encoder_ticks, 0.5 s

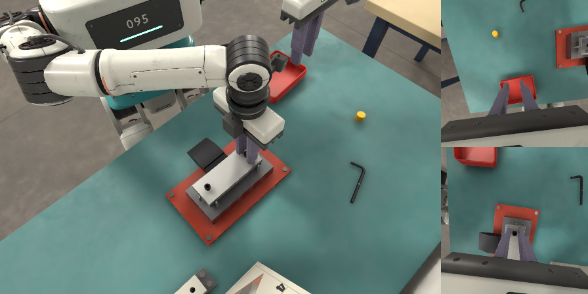R joints 113 -10 -101 57 -63 91 -41, 473 94 77, 0 0 -100, 96 27 0, 21. L joints 151 68 -123 120 -60 102 -115, 330 314 130, 0 0 -100, 27 -96 0, 30. Torso joints 262. Base. Camera 750 -60 655, -47 17 -87, 43 90 -6
3336,1938,903,2695,1333,3081,1581,21,3770,2818,652,3411,1370,3204,735,30,262,0,0,2048

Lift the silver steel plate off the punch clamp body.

3348,1957,910,2698,1337,3097,1568,54,3770,2818,652,3411,1370,3204,735,30,262,0,0,2048
